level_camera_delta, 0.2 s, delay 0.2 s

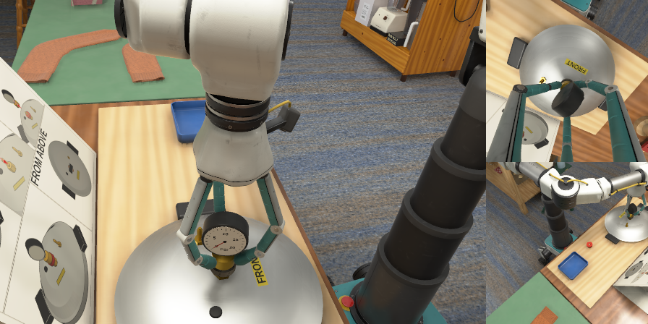R 11 416 340, 0 100 0, 22 0 -98, 26, tips 0 -19 200, 17 10 199, -16 10 199. Camera 1380, 5 62 78, 100 -8 0

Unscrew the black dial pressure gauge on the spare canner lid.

R501500500500474500483t500516494i482489493m519488492
